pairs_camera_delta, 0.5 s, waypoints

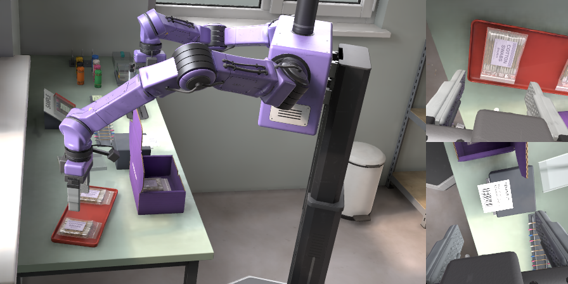R -205 -166 1910, -9 91 40, -97 1 -26, 94. L -353 145 1589, -10 88 46, 8 -46 89, 78. Base. Camera 1011, 11 -88 -46

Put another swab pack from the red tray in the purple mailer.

R: position x=+0 y=+0 z=+0 | L: position x=-12 y=+36 z=+16 rotation rx=-0.1 ry=-0.3 rz=+0.4
